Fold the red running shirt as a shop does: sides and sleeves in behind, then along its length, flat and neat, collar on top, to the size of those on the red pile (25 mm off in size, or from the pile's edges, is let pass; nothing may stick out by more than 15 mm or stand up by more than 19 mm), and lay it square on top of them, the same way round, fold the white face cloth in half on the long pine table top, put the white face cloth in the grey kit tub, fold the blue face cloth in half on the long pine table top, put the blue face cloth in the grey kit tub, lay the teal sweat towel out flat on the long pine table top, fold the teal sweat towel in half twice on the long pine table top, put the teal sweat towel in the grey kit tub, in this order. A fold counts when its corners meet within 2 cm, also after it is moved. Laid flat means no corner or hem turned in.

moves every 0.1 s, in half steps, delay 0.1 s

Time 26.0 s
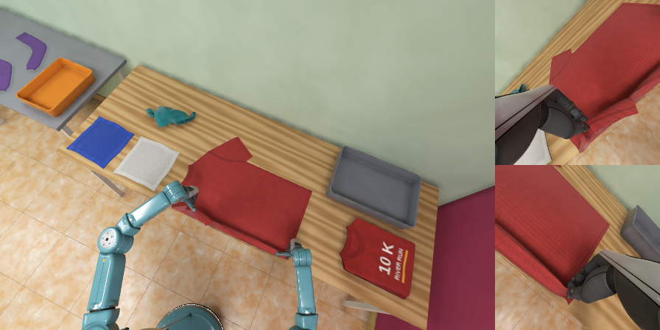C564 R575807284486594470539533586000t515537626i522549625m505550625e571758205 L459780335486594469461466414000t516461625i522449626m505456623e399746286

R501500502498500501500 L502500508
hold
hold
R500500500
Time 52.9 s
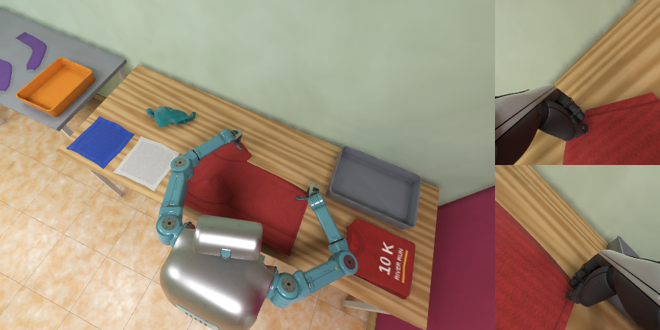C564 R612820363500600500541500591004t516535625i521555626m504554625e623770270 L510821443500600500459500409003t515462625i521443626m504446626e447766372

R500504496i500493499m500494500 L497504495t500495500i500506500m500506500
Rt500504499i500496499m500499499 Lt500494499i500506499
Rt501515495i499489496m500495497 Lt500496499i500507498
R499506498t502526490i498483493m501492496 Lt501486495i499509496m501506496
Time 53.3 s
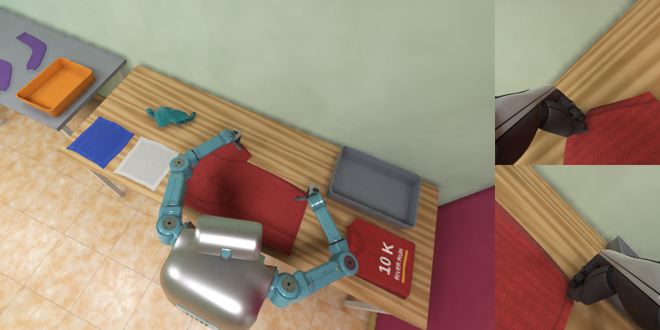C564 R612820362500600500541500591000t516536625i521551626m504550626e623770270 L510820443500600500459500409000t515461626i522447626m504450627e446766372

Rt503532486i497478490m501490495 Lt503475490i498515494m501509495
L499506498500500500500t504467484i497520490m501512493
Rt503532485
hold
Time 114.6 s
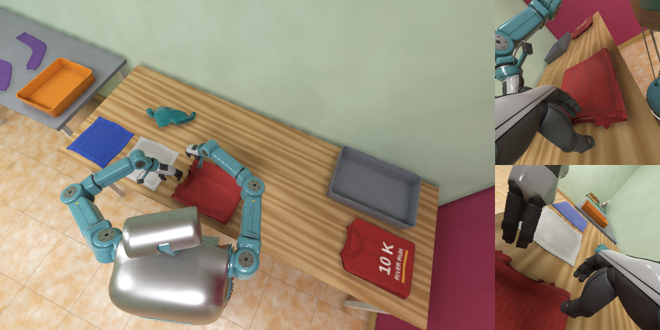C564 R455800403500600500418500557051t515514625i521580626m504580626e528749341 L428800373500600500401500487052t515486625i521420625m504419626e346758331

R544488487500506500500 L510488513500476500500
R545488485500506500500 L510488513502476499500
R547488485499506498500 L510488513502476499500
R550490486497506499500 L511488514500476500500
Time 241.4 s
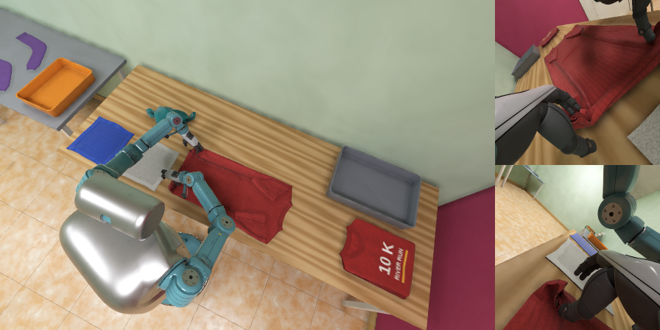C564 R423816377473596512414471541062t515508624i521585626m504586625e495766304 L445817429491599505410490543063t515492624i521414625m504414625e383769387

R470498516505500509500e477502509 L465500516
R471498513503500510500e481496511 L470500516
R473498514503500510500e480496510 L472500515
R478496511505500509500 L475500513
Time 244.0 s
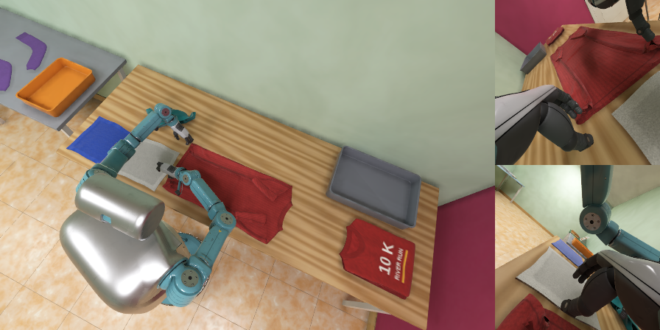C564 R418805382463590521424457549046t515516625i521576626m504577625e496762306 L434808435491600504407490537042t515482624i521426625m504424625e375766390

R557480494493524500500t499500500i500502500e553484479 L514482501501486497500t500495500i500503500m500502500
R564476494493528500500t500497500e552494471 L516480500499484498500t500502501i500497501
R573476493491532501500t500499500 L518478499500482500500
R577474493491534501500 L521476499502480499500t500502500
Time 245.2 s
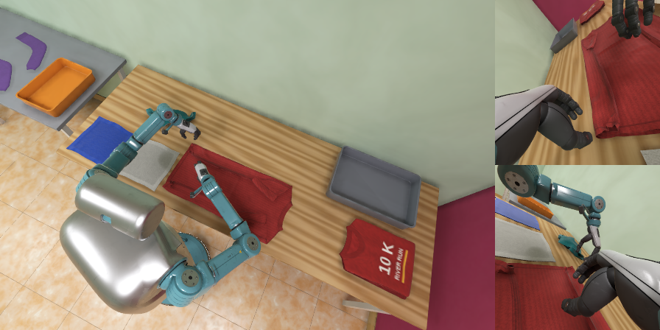C564 R465793377480595524475471593044t515517624i521576625m504576625e521762285 L445797435494600501400494496037t515479624i521427625m504427625e377768388

R576500487490534499500 L521502499501480497500
R576500487490536499500 L521502499501480497500
R575502485490536499500 L519500500499480498500
R577502484490536499500e515494479 L521500499499480498500
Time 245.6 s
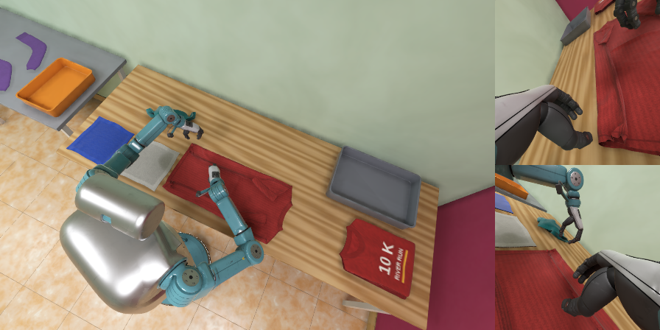C564 R479793375485596522497477597044t515517624i521576625m504576625e525764278 L449798434495600501402495482037t515479624i521427625m504427625e378770387

R575502485490534499500 L521500499502478499500
R575502485492534498500 L521502499502478499500
R574504483492534498500 L519502500501480497500
R574504483490536499500 L521502499501480497500
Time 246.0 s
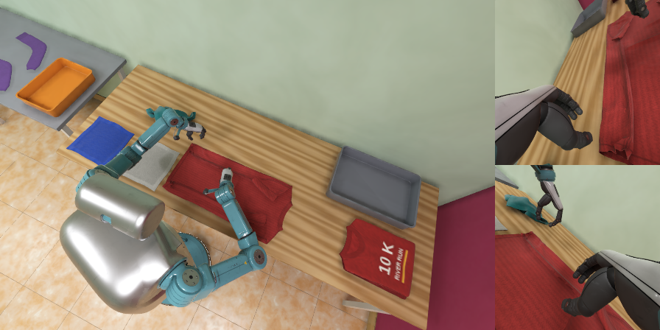C564 R497794371491598518525484596044t515517624i521576625m504576625e527763274 L454798434496600500406496465037t515479624i521427625m504427625e381772385

R574506483490536499500 L521504499502480499500
R577506484490536499500 L521506499502480499500
R576508482490534499500 L521504499499478498500
R574510483491534501500e509490495 L521504499499478498500
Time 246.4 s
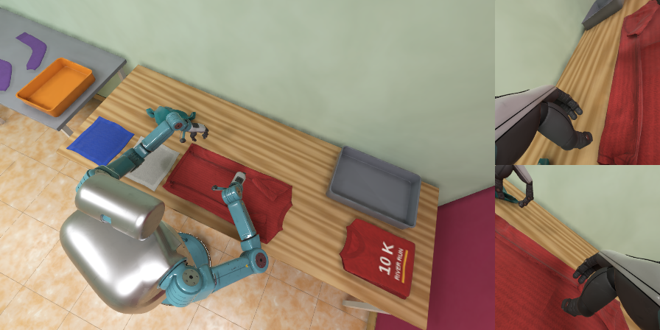C564 R514795367495599513549491587044t515517624i521576625m504576625e529762271 L458798434497600500412497452037t515479624i521427625m504427625e384774383

R573512481492536498500e509490495 L521506499501480497500
R573514481492536498500 L519508500502480499500
R567514480490532499500 L518510499502480499500
R561514482493530500500 L518508499501482497500
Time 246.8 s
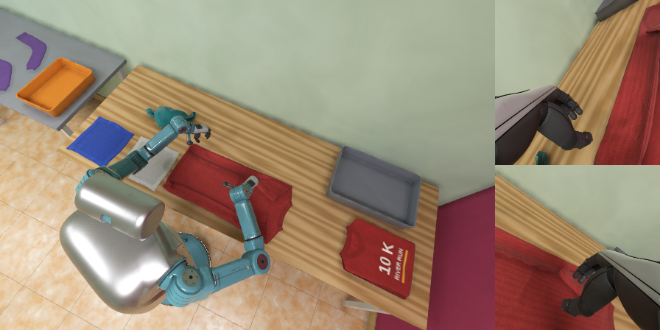C564 R529798363498600508569496572044t515517624i521576625m504576625e530761270 L463800434498600500421498439037t515479624i521427625m504427625e388775381

R554514486495526499500 L515508498501484497500
R547514485493522500500 L513508499500486500500
R539512488495520499500 L512508500500488500500
R534510491495518499500 L510506501500490500500
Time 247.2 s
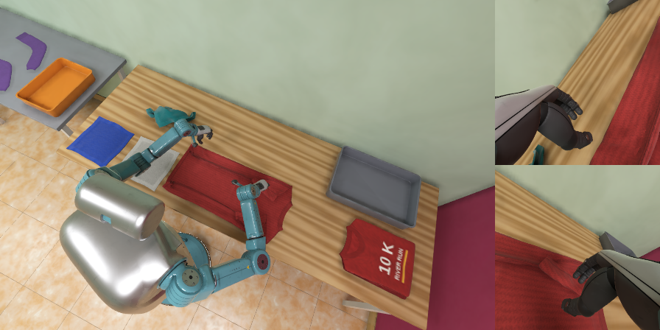C564 R539800359499600503580499560044t515517624i521576625m504576625e530760270 L466801434499600500428499431037t515479624i521427625m504427625e392776379

R528510492497514499500 L507504500502492499500
R522506494497510499500 L506504499
R515506493497506499500 L504504500500496500500
R508504498500504500500
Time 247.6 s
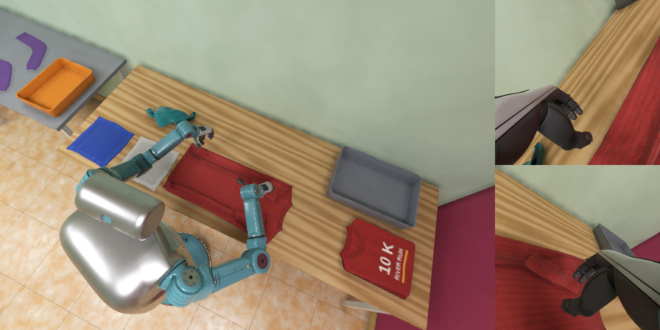C564 R546802357500600500586500551044t515517624i521576625m504576625e530760271 L467803434500600500432500427037t515479624i521427625m504427625e394777378

R504502500500502500500
L500500500
hold
hold
B500496503
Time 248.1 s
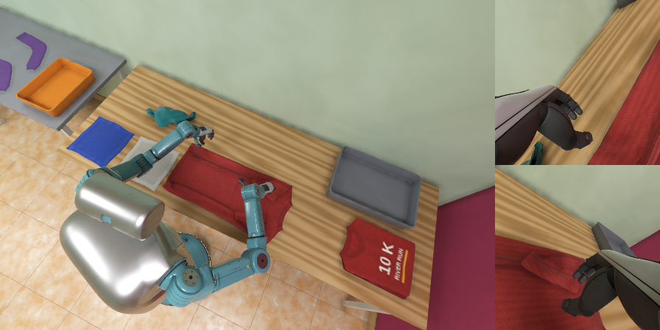C564 R547803357500600500587500549044t515517624i521576625m504576625e530760271 L468803434500600500433500426037t515479624i521427625m504427625e394777378

B500486512
B500472525
L502498496500500500500 B500458538
B501448546
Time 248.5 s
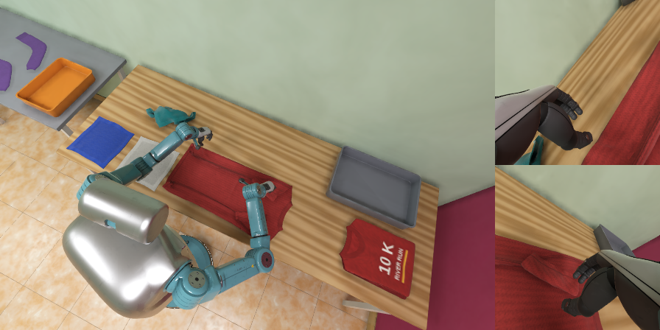C564 R548803359500600500584500554044t515517624i521576625m504576625e535760272 L465803431500600500436500423037t515479624i521427625m504427625e395777373

L502500499 B501442551
B501441552
B501445550
B501452543
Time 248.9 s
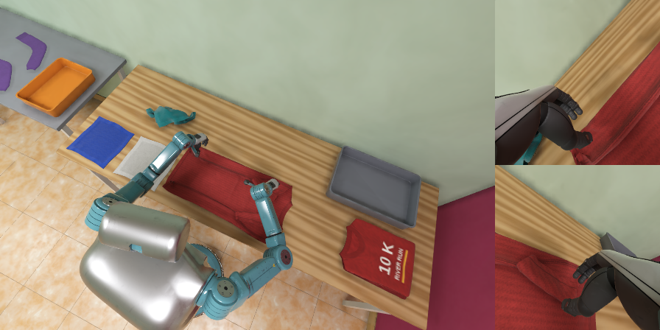C564 R553803361500600500576500565044t515517624i521576625m504576625e553760274 L461803422500600500447500415037t515479624i521427625m504427625e399777354

B501463533
B500478520
B500492508
hold
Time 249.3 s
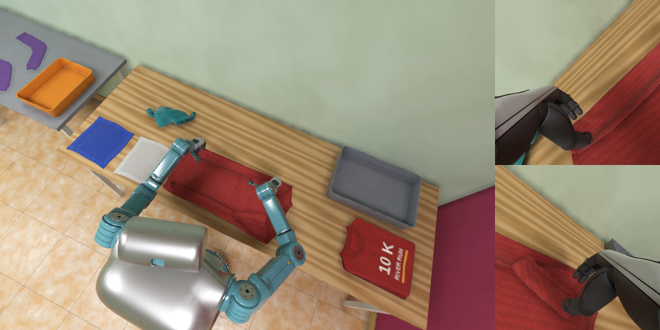C564 R557803364500600500569500573044t515517624i521576625m504576625e565760277 L459803415500600500457500410037t515479624i521427625m504427625e404777341

hold
hold
hold
hold
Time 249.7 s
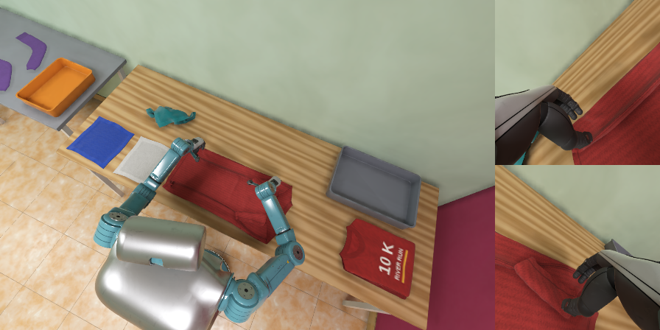C564 R556803364500600500569500572044t515517624i521576625m504576625e565760278 L459803415500600500457500410037t515479624i521427625m504427625e404777341

Rt500501500i500499500m500499500 Lt500499500i500501500
R500504500i500498500 L500504500m500501500
R501506497502500499500t500508499i500495499m500497499 L500508500t500492499i500505499m500502500
R499512494t500502500i500498500m500498500 L498514501t500498500i500502500
R499518491502500496500t500504500i500497500m500498500 L498520501t500497500i500502500
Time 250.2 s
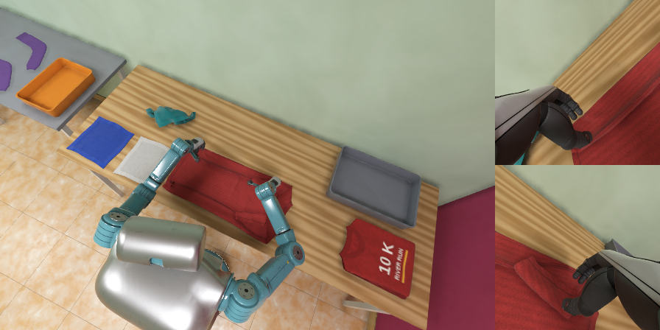C564 R556803364500600500569500572040t515520624i521574625m504575625e565761277 L459803415500600500457500410034t515477624i521429625m504428625e404777340

R499524491504500495500t501513498i500491499m500495499 L498526501502500499500t501488497i500508498m500504499
R499528491506500494500t500501500i500499500m500499500 L497528502t500499500i500501500m500500501
R499528491506500494500t501509498i500494499m500496499 L497528502t500493499i500505500m500503500
R499526491504500495500t499494501i500504501m500501501 L498528501t499507501i500496501m500501500
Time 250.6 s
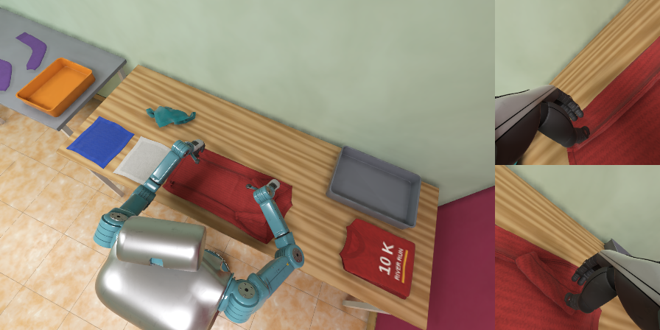C564 R556807363503600503569496572026t516528623i521568625m504571625e565763274 L458808416500600500457500410022t516469623i521435624m504430624e404778339

R499524494505500497500 L500526500m500501500
R499522498 L500522500502500499500t500506501
R500520500502500499500 L500520500
R500520500 L500520500
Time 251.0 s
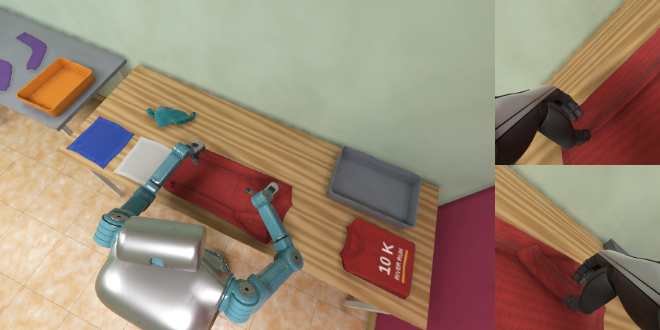C564 R556813361506600506569491572032t515524624i521571625m504571625e565766272 L458813416500600501457501410028t515474624i521432625m504431625e404779338

R500518500 L500520500
R500516500 L500518500
R500514500 L500514500
R500512500 L500510500
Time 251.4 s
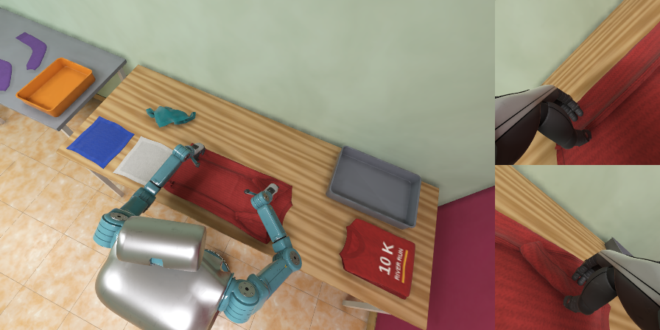C564 R556817361506600507569491572033t515523624i521571626m504572625e563767272 L458818416501600501457501410029t515475624i521431625m504431625e404780337

R500508500 L500506500
R500504500
L500502500
hold
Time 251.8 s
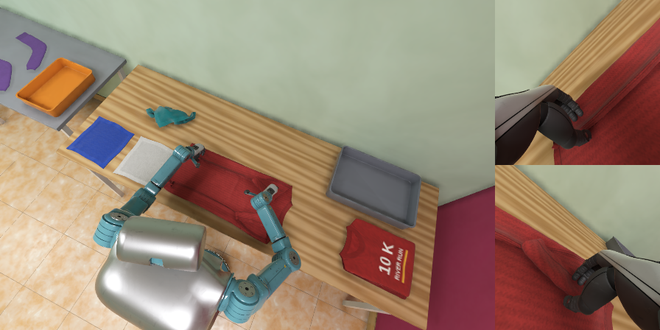C564 R556819361506600506569491572033t515523624i521571626m504572625e563768272 L458819416501600501457501410029t515475624i521431625m504431625e404780336

hold
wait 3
R503500501t500504500i500496500m500496500 L502500503t500496500i500503500m500503500
R505500504t500505500i500494500m500495500 L503500505t500495500i500504500m500505500
R506500506t500505500i500494500m500494500 L504500507t500495500i500504500m500505500
